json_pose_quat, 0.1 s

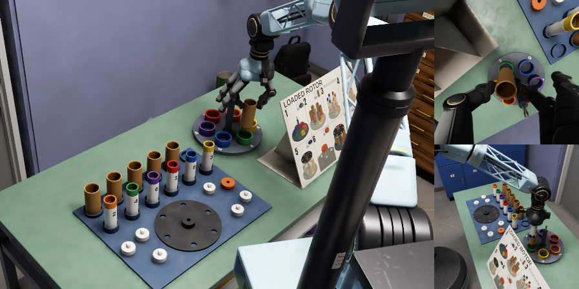R 884 -40 1040, -1 2 -100, 11 99 1, 37, tips 0 -32 175, 30 98 175, 0 27 178, -30 98 175. Camera -464 525 2007, 74 -26 -62, -25 -96 10
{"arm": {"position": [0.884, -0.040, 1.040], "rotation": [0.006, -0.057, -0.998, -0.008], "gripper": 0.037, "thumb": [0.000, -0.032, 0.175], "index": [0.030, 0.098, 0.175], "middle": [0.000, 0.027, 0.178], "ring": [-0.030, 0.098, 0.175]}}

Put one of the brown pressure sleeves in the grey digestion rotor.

{"arm": {"position": [0.885, -0.039, 1.022], "rotation": [0.004, -0.058, -0.998, -0.006], "gripper": 0.022, "thumb": [0.000, -0.018, 0.171], "middle": [0.000, 0.004, 0.170]}}
